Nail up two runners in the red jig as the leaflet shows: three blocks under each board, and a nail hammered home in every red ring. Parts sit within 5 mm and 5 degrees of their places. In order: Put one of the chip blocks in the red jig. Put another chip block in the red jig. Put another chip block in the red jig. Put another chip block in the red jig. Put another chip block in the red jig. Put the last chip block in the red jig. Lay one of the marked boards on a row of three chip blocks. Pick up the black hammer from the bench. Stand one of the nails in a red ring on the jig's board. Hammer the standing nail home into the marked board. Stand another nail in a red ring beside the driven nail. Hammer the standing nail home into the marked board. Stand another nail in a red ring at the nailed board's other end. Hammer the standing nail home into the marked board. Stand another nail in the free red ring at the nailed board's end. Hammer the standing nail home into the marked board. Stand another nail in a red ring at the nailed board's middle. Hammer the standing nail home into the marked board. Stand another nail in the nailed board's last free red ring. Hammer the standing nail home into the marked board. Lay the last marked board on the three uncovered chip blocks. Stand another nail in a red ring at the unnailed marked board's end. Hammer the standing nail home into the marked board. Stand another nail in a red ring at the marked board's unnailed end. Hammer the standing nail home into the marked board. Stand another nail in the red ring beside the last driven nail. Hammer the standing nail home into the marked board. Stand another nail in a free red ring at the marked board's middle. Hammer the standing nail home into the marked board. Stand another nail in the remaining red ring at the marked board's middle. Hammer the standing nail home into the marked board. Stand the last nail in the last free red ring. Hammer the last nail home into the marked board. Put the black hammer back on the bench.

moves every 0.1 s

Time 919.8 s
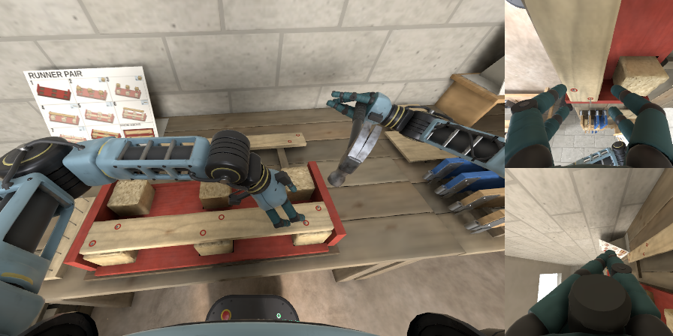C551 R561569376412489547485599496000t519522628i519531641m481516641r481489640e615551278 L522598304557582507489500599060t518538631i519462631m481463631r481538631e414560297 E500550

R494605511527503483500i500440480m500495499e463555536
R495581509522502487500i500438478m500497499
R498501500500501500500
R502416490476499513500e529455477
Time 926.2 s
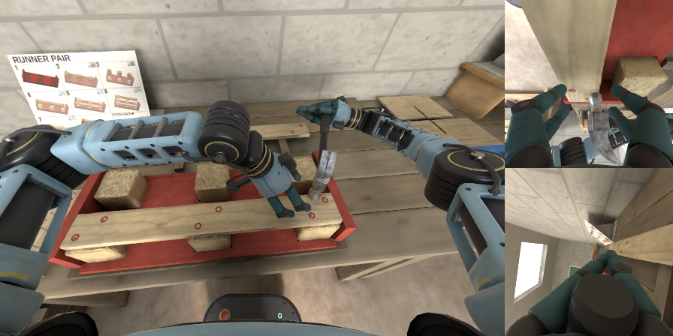C551 R541580381403492522494599513000t519523627i519532641m481503638r481489640e591563296 L522585303557582506489500599060t518538631i519462631m481462631r481538631e416555297 E500550

R508390483464498508500i500447485m500505501e542437479
R507410486470498507500i500444483m500505501r500501500e528452481
R501482495491499501500i500443482m500497499e503490498
R494559506516502495500m500497499e479533517
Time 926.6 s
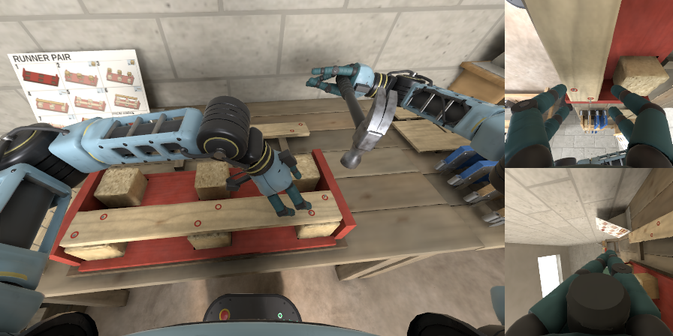C551 R543557379403492522490599491000t519522627i519531641m481512640r481490640e602546291 L522584304557582507489500599060t518538631i519462631m481462631r481538631e416554299 E500550

R491602513531503491500i500439479e457560527
R493583510526503493500i500440480e459553522
R495543502512502496500i500438478m500494499e476529512
R500477494492500501500i500440480m500497500e513487497
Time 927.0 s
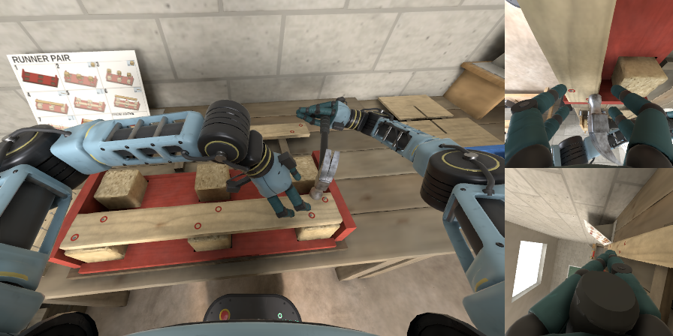C551 R541583382403492522496598517000t519522627i519531641m481510639r481489640e590563296 L522585303557582506489500599060t518538631i519462631m481462631r481538631e416554297 E500550

R504421487474499506500i500438478m500499500
R508383483463498509500i500440480e542435477
R506420487474498506500i500438478e522456486
R499496497497500500500i500440480m500495500
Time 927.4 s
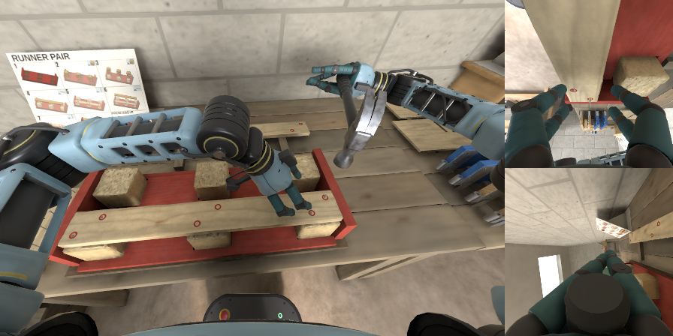C551 R543553379403491522488599488000t519522628i519531641m481515640r481490640e602545291 L522584304557582506489500599060t518538631i519462631m481462631r481538631e415554298 E500550

R494569508520502494500i500438478m500496500e475539520
R492601514531503492500i500440480m500496499e455562527
R493577509523503494500i500438478m500492499e458550521
R495535501510502496500m500491499e479525510
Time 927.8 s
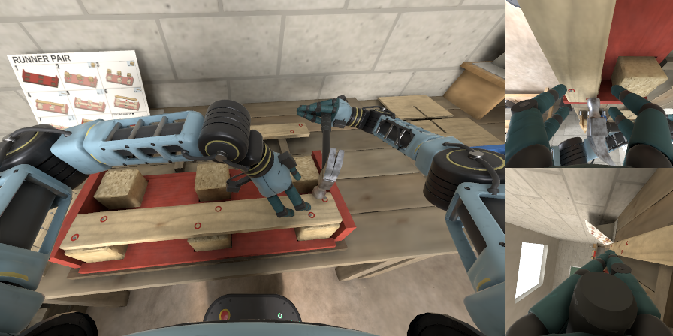C551 R541583382403491522495598517000t519522628i519531641m481511640r481490640e590563296 L522586304557582506489500599060t518538631i519462631m481462631r481538631e416555297 E500550

R500472493491500501500m500497499e516483496
R505422488475499506500
R508388484464498509500m500501500e541437479
R506417487473498507500m500501500e523455485
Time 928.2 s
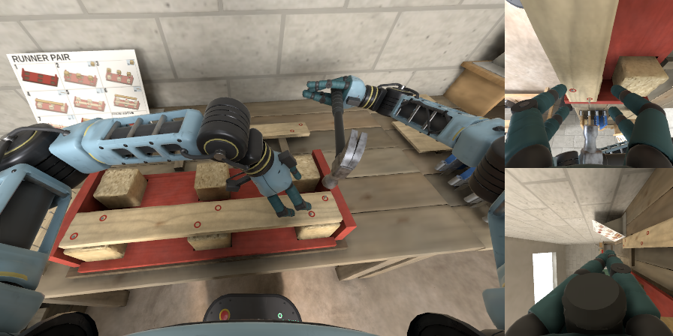C551 R543557379403491523489599492000t519521628i519530641m481518641r481490640e599551292 L522584304557582506489500599060t518538631i519462631m481462631r481538631e415554298 E500550

R500488496494499501500e499492501
R494559506517501495500m500495499e478533517
R492597513530503492500e459558526
R493583511526503493500m500493499e457554522
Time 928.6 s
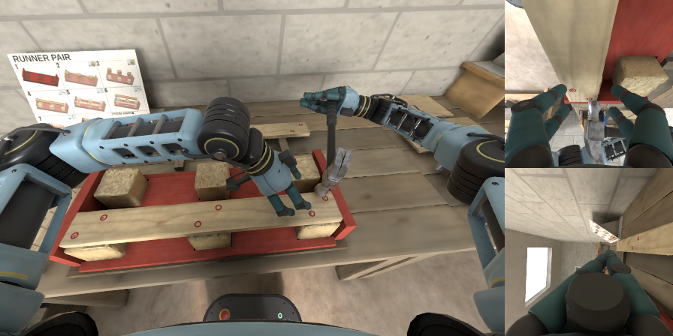C551 R542576382403491522493599512000t519521628i519531641m481515640r481490640e595556295 L522584304557582507489500599060t518538631i519462631m481462631r481538631e416554298 E500550

R494547503m500491498e471533513
R498491495496501500500e505496500
R503437489480499504500m500498500e532461488
R507399486468498508500e541439480 Le500502500
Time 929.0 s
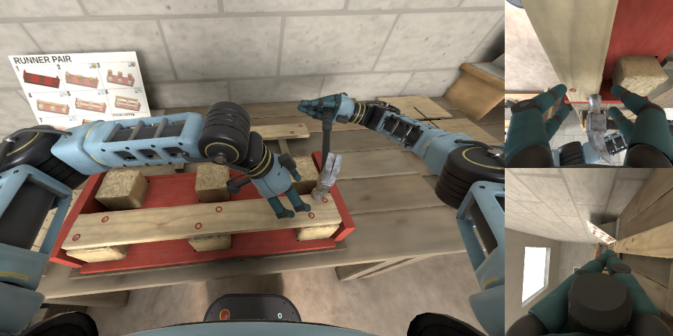C551 R542573381403492522493600505000t519521628i519530641m481513640r481489640e593560295 L522586303557582506489500599060t518538631i519462631m481462631r481538631e416555298 E500550

R507398485468498508500e532445481
R502458493484499504500m500494499e510479494
R497529502507501497500m500491498e488518509 Le501501500
R493582510524502492500e470547522
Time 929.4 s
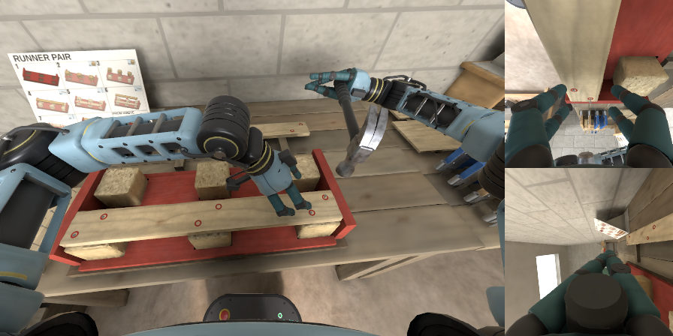C551 R543562380403492522490599496000t519521628i519530641m481515640r481490640e600548292 L522584304557582507489500599060t518538631i519462631m481462631r481538631e416554299 E500550

R492593512529503492500m500492498e455559525
R493566506520503494500m500494499e461545518
R496526499508502497500m500494499e482520508
R501470493490500501500m500499500e518481496
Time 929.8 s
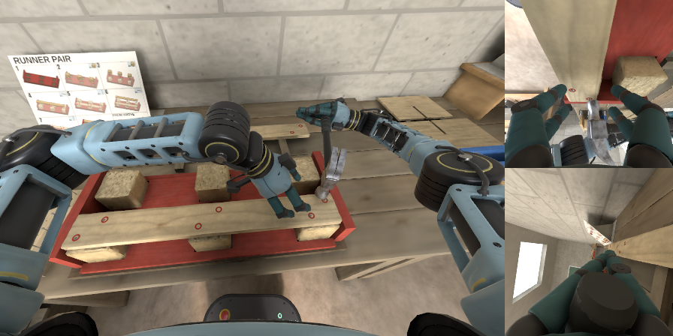C551 R541584382403492522496599516000t519521628i519530641m481508639r481487640e588565297 L522586303557582506489500599060t518538631i519462631m481462631r481538631e416555297 E500550

R505426488477499505500m500501500
R507395485467498508500r500503499e541439479
R506412487473498507500r500501500e524453485
R500477495492499502500m500496500e502489500
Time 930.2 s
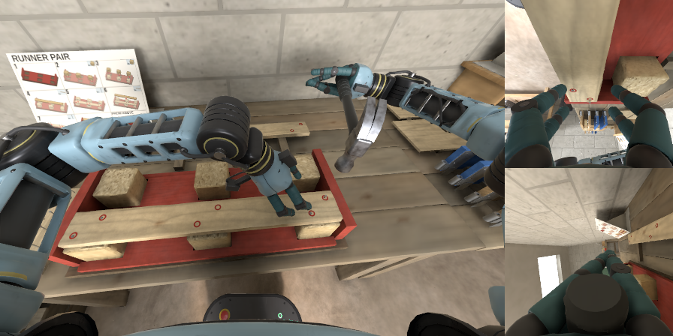C551 R543553379403491522488598486000t519521628i519530641m481514640r481490640e601546291 L522584304557582506489500599060t518538631i519462631m481462631r481538631e416554298 E500550

R495549504514501496500m500498500e482527514
R492594512528503492500m500497500e461555525
R493589511527503493500m500493499e453558524
R494555504516503495500e465539515
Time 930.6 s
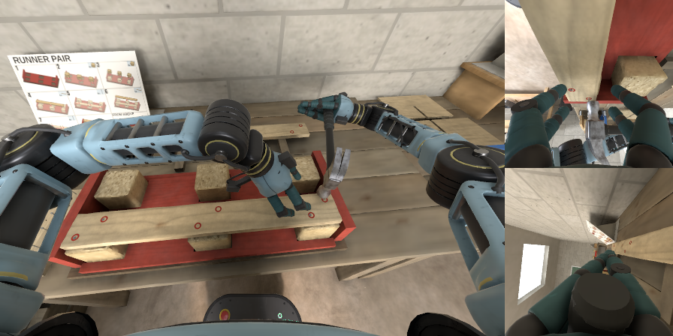C551 R542582382403491522495599516000t519521628i519530641m481513640r481489640e591561296 L522585304557582506489500599060t518538631i519462631m481462631r481538631e415554297 E500550

R497506497501501499500m500494499r500498500e497506503
R502452491486500503500m500498500r500499500e529469491
R506416487475499506500r500503499e541449482 Le500500501
R508394485468498508500m500501500r500503499e537441480
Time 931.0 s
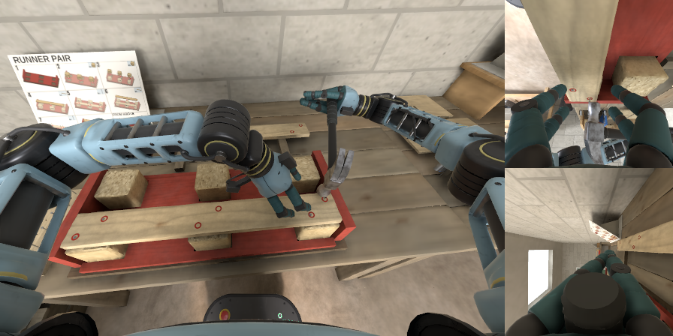C551 R542566381403491522491600500000t519521628i519530641m481518641r481488640e596555294 L522585303557582506489500599060t518538631i519462631m481462631r481538631e415554298 E500550

Re519461487
R499492497496500500500m500492499
R494558506516502495500m500492498
R492593512528503492500
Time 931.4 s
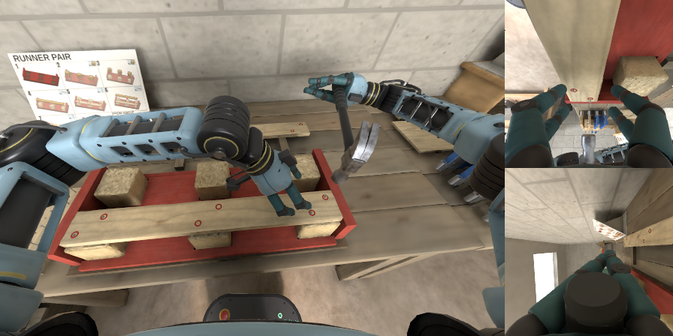C551 R543565381403491522491600501000t519521628i519530641m481515640r481490639e599550293 L522584304557582507489500599060t518538631i519462631m481462631r481538631e416553298 E500550

R493585511526503493500m500492498
R494552504515502495500m500495499
R498511497499501496500m500498500e493504504
R504475491478500496500r500499501e524470493 Le501505501
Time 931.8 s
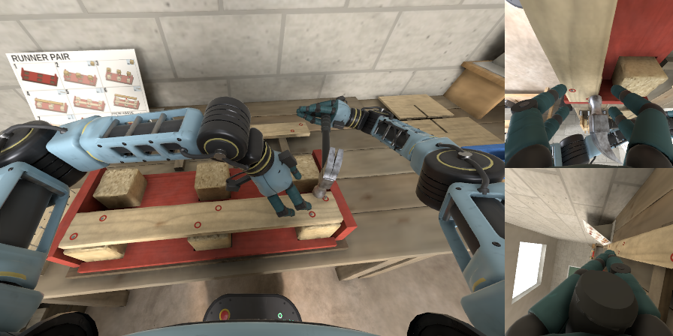C551 R541583383403493522497599514000t519521628i519530641m481510639r481489639e588564297 L522585303557582506489500599060t518538631i519462631m481462631r481538631e416553297 E500550

R509459488468500495500m500501500r500499501e534454487 Le501506501
R508466490473500496500r500501500e525464490
Rm500498500e509481495
Rm500491499
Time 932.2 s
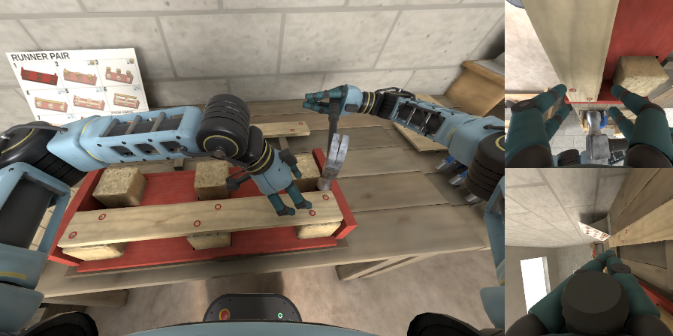C551 R544572381403503523501599490000t519521628i519530641m481518641r481490640e597551294 L522583304557582507489500599060t518538631i519462631m481462631r481538631e416553298 E500550

hold
R499497498496500500500
Rm500491499
Rm500490498
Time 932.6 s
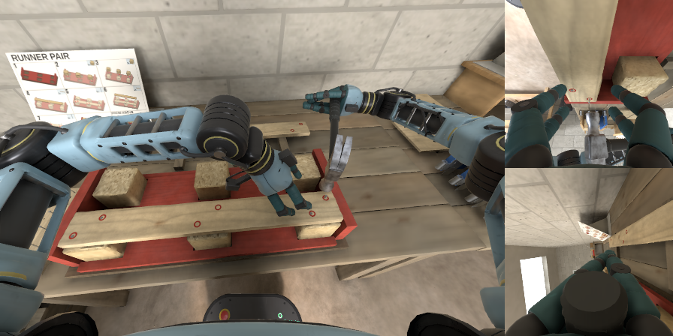C551 R544572381403503523501600491000t519521628i519530641m481519641r481490640e598551293 L522583304557582506489500599060t518538631i519462631m481462631r481538631e416553298 E500550

L499499499501501500500t500495500i500505500m500504500r500495500
Rm500488498 L500498500502504500500
L502496502504507499500t500499500i500501500m500501500r500499500
Rm500489498 L505493505506512498500t500492499i500512498m500512498r500488498
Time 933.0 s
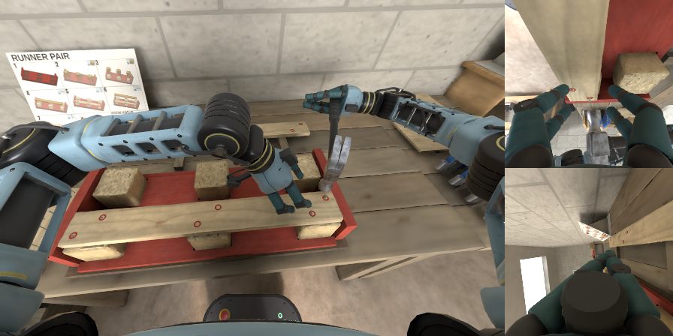C551 R544572381403503523501600491000t519521628i519530641m481516640r481490640e598551293 L523583304558581506494497600053t518534631i519465631m481465631r481535631e416553298 E500550

Rm500488498 L507491507508517498500t500498500i500503499m500503499r500497499
Rm500487497 L507490508510520498500t500500501i500501500m500501500r500500499
Rm500487497 L507489508511520497500t500503501m500496501r500504501
Rm500486497 L508489508511520497500i500497501
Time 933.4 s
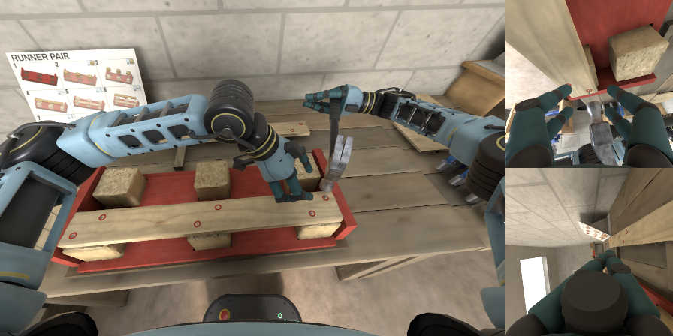C551 R544572381403503523501600491000t519521628i519530641m481512640r481490640e598551293 L526579307561579501517486597048t518533631i519468631m481468631r481533631e418554299 E500550

Rm500487497 L508489508511520497500
Rm500488498 L508489508511520497500i500499500
R501497497m500487497 L508490508511520497500
R506496496495502500500 L508489508510520497500
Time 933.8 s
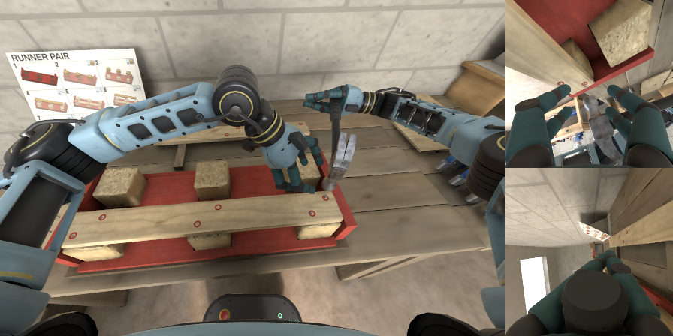C551 R544572380403503523501600491000t519521628i519530641m481511640r481490640e598551293 L529576311563578496540473587050t518533631i519467631m481467631r481533631e421554300 E500550

R514495493496505499500 L508489508510520497500
R528492490496510499500m500487497 L508489508511520497500
R539490486496514499500 L509489508511520497500
R547487484496516500500e537490463 L509489508511520497500
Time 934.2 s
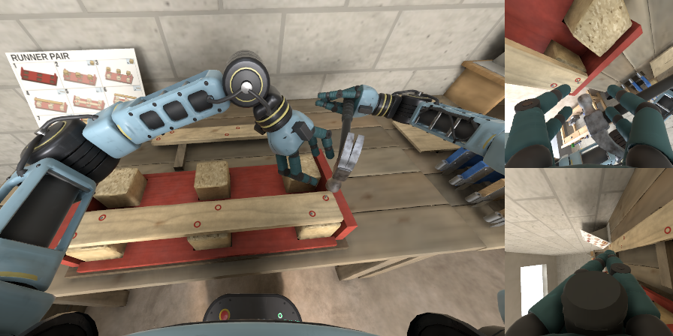C551 R555570378407503535500600492000t519521628i519530641m481512640r481490640e607548286 L532572314563577490559461571050t518533631i519467631m481467631r481533631e426554301 E500550

R544488484496515500500e531492464 L509489508511520498500
R528492489496510500500m500485496e518495478 L508489509511520497500
Re507498492 L507489509511520497500
R501497498m500485496 L507489509511520497500
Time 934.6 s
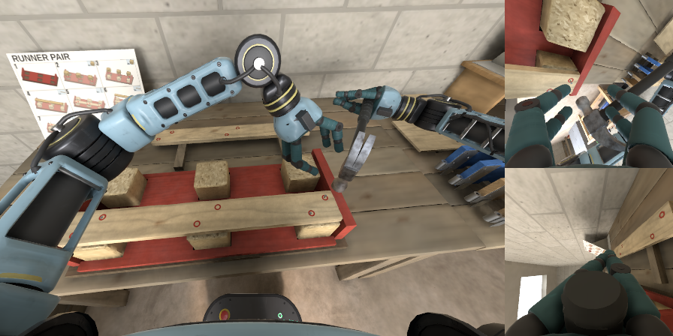C551 R564568376411503546500600493000t519521628i519530641m481508639r481490640e616547276 L535569318562577484573452548050t518533631i519467631m481467631r481533631e432553303 E500550

Rm500489497 L508490509511520497500
R499498498 L509490508511520497500
R499498498495499502500m500490497 L509489507511520497500
L508488508511520498500
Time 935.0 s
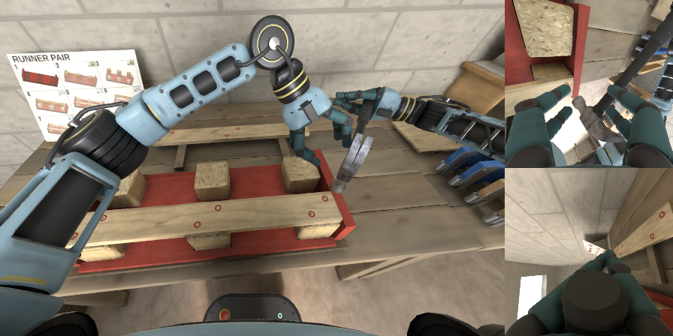C551 R565568376411503546499600493000t519521628i519530641m481508639r481490640e616548275 L539566321559578479580445522050t518533631i519467631m481467631r481533631e440551303 E500550

Rm500491497 L508489508511520498500
L508489508511520497500
Rm500492498 L508489508511520497500
L508489508511520497500
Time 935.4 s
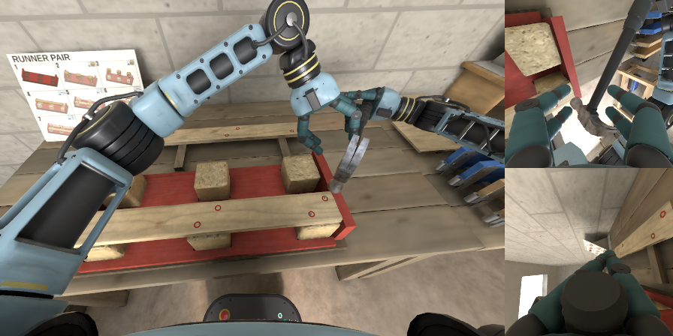C551 R564568376411502545499600493000t519521628i519530641m481509639r481490640e616548276 L542562324556579474581441494050t518533631i519467631m481467631r481533631e448547303 E500550

Rm500492499 L508489508511520497500
L509489507511520497500
L509491506510519498500
Rm500489498 L512500502509517498500
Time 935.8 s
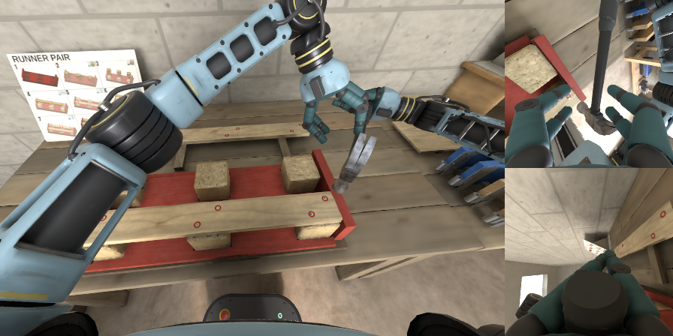C551 R564568376411502545499600493000t519521628i519530641m481513640r481490640e616548276 L545559327551581471575442468050t518533631i519467631m481467631r481533631e458542300 E500550

Rm500490498 L513507499507513498500
L510508497505507499500
hold
Rm500488497
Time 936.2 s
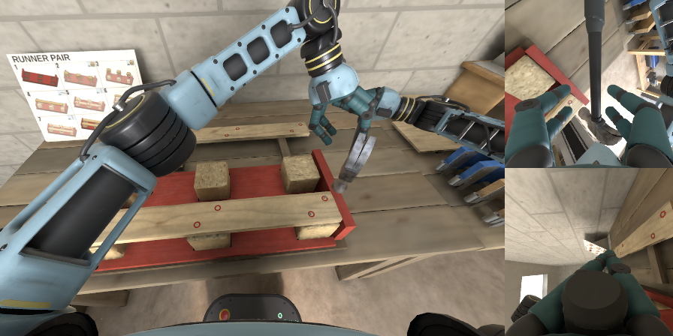C551 R564568376411502545499600493000t519521628i519530641m481514640r481490640e615548276 L549561327549582470571443458050t518533631i519467631m481467631r481533631e464541298 E500550

hold
Rm500488497
Rm500486496 L497498499
Rm500486496 L494493501
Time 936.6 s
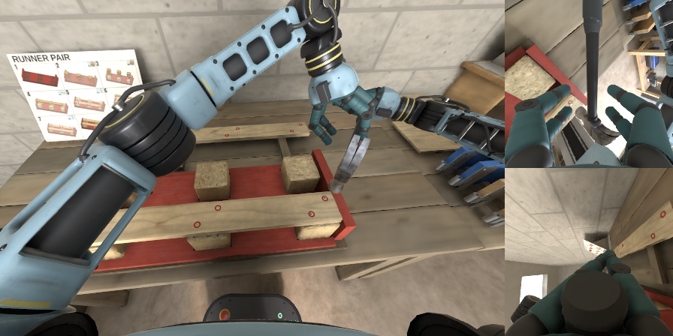C551 R564568376411502545499600493000t519521628i519530641m481509639r481490640e615548276 L548561327549582471571443459050t518533631i519467631m481467631r481533631e464541298 E500550

R499499499496501501500 L492491502
R499500500496503499500e500497499 L496497499500500499500
R499501500496504498500m500490498 L501505496
hold
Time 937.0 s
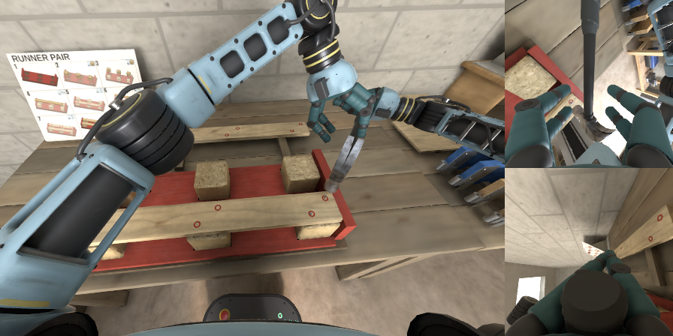C551 R565569376412504548501600494000t519521628i519530641m481509639r481490640e616547275 L548560328550582471571442459050t518533631i519467631m481467631r481533631e463540299 E500550

R499498499496502500500
Rm500489497
hold
hold
